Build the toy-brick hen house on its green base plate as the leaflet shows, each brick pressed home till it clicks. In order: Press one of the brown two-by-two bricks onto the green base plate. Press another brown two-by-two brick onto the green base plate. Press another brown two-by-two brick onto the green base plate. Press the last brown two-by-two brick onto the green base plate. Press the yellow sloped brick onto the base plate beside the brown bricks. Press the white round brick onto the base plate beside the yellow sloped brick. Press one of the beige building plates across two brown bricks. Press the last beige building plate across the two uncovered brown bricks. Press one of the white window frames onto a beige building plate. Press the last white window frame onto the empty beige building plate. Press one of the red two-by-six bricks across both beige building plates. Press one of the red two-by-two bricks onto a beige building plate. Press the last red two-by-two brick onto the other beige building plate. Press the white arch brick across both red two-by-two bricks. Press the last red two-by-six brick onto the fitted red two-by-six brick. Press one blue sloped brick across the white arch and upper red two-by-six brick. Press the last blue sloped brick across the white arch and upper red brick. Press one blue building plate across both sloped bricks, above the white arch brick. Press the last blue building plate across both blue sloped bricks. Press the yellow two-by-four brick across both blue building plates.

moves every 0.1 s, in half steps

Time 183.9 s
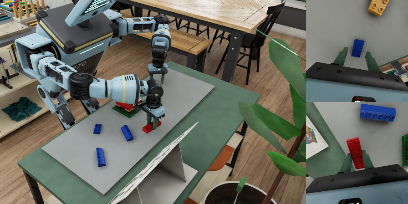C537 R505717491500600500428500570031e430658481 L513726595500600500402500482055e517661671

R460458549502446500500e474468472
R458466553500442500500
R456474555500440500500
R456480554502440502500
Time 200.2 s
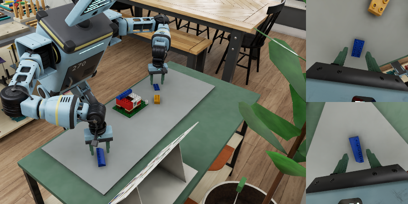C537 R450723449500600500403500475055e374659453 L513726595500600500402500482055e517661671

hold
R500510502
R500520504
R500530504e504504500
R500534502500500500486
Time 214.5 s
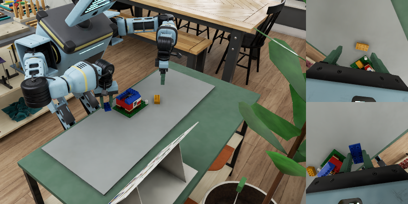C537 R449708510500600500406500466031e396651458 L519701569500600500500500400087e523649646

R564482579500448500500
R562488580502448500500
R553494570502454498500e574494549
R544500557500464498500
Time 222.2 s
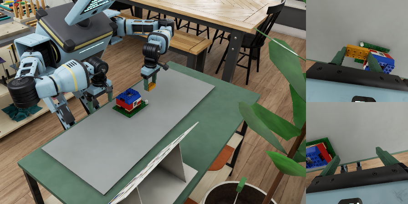C537 R444701502500600500439500421110e383650455 L502706556500600500443500418063e523651629

L460482481500564502500
L460486481500564502500e493488466
L460490481500564500500
L461492483500564500500
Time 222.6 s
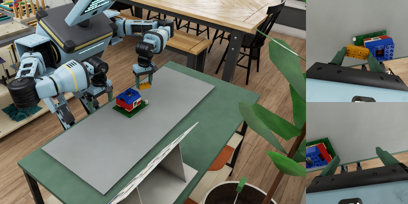C537 R444701502500600500439500421110e384650455 L492702551500600500409500458063e522649622

L459494483500566500500
L458498481500566500500
L460498481500566500500
L460500481500564502500e489496467
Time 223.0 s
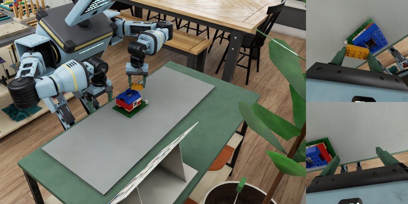C537 R444700502500600500439500421110e384650455 L484701547500600500400500507063e520650615

L461502483500564502500e490496469
L463504483500558500500e490502469
L467506486500550500500
L475508490500538500500
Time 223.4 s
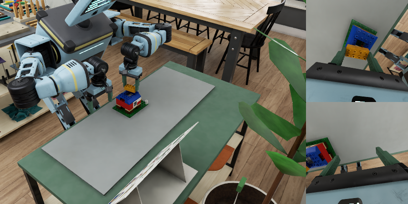C537 R444700502500600500439500421110e384650455 L476702544500600500412500548063e518650608

L483510493500528500500
L492510495500516500500
L496508496500508500500
L498506498
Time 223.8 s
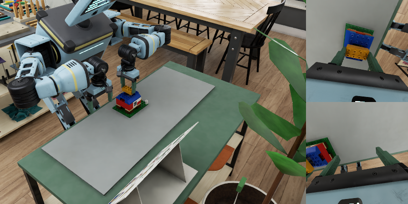C537 R444700502500600500439500421110e384650455 L473704543500600500420500560063e517651606

L500502500
hold
hold
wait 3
L500508500
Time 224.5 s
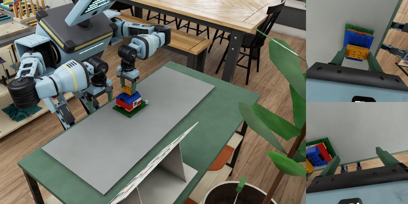C537 R444700502500600500439500421110e384650455 L473704543500600500420500560063e517651606

L500516500498502500500
L498516500
L500510500
L500506500
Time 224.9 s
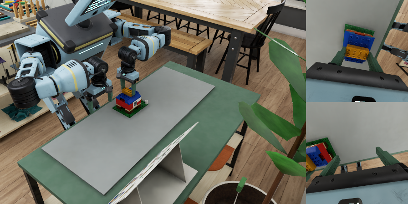C537 R444700502500600500439500421110e384650455 L473707543500600499421500561063e517653606

hold
L502500502
L502500502
L502502502
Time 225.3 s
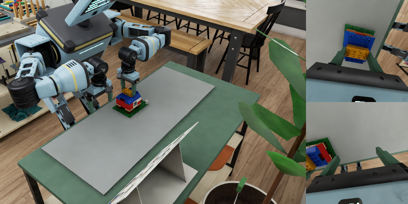C537 R444700502500600500439500421110e384650455 L474707543500600499421500561063e517653607

L500506500
L500512500
L500516502
L500526502
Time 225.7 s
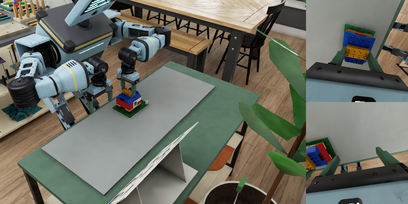C537 R444700502500600500439500421110e384650455 L474708543500600499420501561063e517654607

L500532502
L500534502
L500532502
L500520502
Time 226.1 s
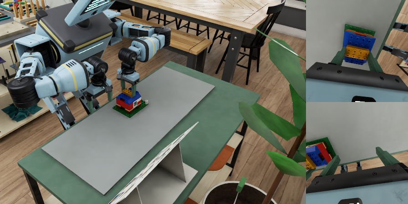C537 R444700502500600500439500421110e384650455 L474708543500600499420501561063e517655607

L500508502
L500504502
hold
hold
hold
